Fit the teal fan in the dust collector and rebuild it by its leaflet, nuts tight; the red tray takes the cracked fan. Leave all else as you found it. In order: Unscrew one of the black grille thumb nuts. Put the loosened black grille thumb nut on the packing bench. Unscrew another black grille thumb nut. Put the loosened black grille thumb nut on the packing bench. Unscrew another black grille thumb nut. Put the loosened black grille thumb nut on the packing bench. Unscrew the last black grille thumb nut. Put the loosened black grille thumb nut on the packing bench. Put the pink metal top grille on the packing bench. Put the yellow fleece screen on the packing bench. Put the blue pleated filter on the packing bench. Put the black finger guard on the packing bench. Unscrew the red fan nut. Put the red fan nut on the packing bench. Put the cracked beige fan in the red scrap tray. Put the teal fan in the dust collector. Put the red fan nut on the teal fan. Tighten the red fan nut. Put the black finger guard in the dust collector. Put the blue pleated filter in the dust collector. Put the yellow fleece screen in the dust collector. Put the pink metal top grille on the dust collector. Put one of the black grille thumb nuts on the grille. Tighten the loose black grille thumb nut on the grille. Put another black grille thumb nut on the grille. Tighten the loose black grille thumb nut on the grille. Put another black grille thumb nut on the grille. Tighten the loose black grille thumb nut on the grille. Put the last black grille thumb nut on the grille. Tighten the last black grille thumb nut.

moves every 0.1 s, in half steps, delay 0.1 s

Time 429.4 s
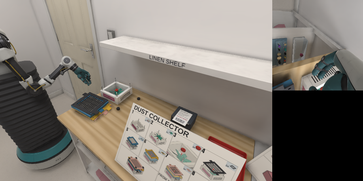C534 R404637483563542435526567570023t515530623i523567625m506569625r490540565l478539559e312633459

R471522454448442512500t500498501i500500501m500500501r500500501l501500501
R470522452446442511500t500506499i500495500m500496499r500501498l501500499
R468524451446444513500t500498501i500501501m500500501r500500501l500500501
R468526449447446514500t500506499i500497499m500495499r500500499l500500499
R473524455456456515500t499494502i500501501m500499501r500500502l500500501
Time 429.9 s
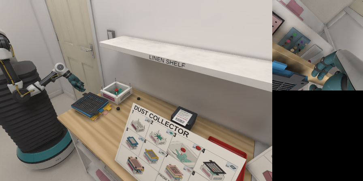C534 R397642472589524461490593534015t516535623i523564625m506565624r490541564l479539558e302633441

R479518466467468513500l500500501
R488508482480482507500i500501500
Rt500497500
hold
hold
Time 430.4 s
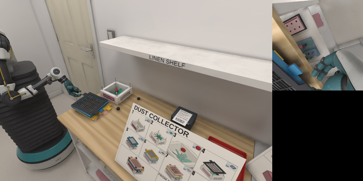C534 R393647465595524478477597505020t515529625i523565625m506564625r490540566l479539560e298629429

hold
hold
R499498502
R501500503
hold
hold
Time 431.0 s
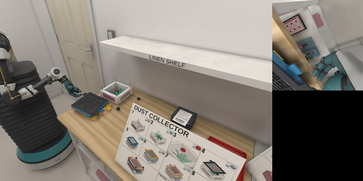C534 R393647465594524477477597505021t515529624i523565625m506564625r490540566l479539560e298629429

R499498504
hold
hold
R514498497
R528500494
R534500494
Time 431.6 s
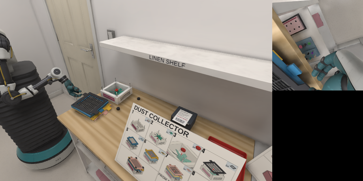C534 R394647465594524477477597505021t515529624i523565625m506564625r490540566l479539560e299629429

R528500494
R523498496
R520498497
R513498499
hold
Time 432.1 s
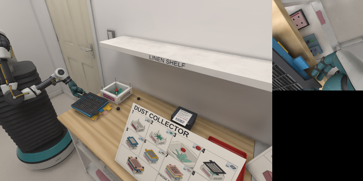C534 R401648463594524477477597505021t515529624i523565625m506564625r490540566l479539560e306627426

hold
Rt500503500i500497500m500498500
Rt501505499i500499500m500497499r500500499
Rt500502500i500498500m500498500r499500500
Rt501506499i500499500m500497499r500500499l500500499
Rt500502500i500496500m500498500r500500501l501500500
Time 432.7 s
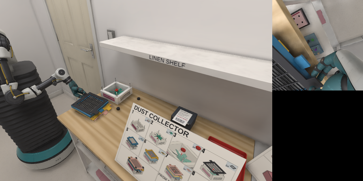C534 R402648463594524477477597505015t515532624i523563625m506562625r490540566l479539560e307626425

Rt500503499i500499500m500498499r500500499l500500499
Rt499500501i500498501m500499501r500500501l500500501
Rt500503499i500499499m500498499r500500499l500500499
Rt500499501i500498500m500500501r500500501l500500501
Ri500499500
Rt500500501i500497501m500498501
Rt500504499i500499499m500498499r500500499l500500499
